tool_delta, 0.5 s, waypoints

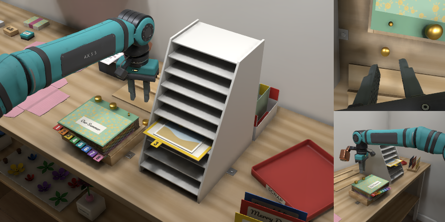R -97 776 1048, 0 100 0, -97 0 24, 31. Base. Camera 884, -1 62 78, 100 2 0

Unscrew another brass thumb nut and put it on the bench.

R532563491500500562500 B500500500
